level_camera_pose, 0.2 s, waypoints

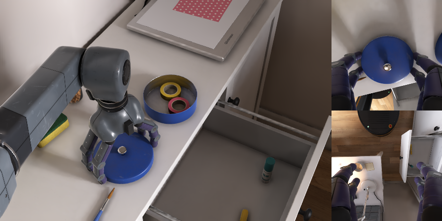R 423 517 378, 0 100 0, -87 0 49, 151, tips 22 -87 176, 22 87 176, -22 87 176, -22 -87 176. L -117 810 574, 0 100 0, 76 0 65, 127, tips 23 75 178, 22 -71 177, -22 -72 177, -22 75 176. Camera 1629, -2 75 66, 100 2 0
R606629345500600500413500549151t500500500i500500500m500500500r500500500 L471702393500600500576500565127t500500500i500500500m500500500r500500500

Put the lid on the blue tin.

L471699394500600500576500565112t500464501i500556496m500555496r500441496
